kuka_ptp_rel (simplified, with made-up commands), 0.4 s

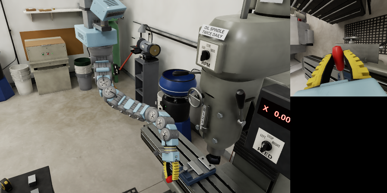R joints 18 17 -24 12 -55 -25 -85, 866 67 991, 56 -28 -78, -83 -24 -51, 26. Torso joints 351. Base. Camera 1460 -428 1869, -77 44 -47, 49 87 1

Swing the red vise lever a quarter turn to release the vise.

PTP_REL {A1 8.62, A2 1.90, A3 -2.08, A4 -3.59, A5 8.58, A6 3.68, A7 -11.81}
GRIP(13.3)
